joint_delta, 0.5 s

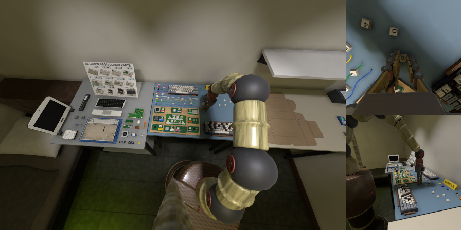R joints -19 31 37 77 0 35 40, 614 201 25, 0 0 -100, -36 -93 0, 16. Torso joints 249. Base. Camera 35 223 919, 40 20 -90, 46 -89 0

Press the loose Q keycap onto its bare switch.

R502502499498508503491494 B500500500
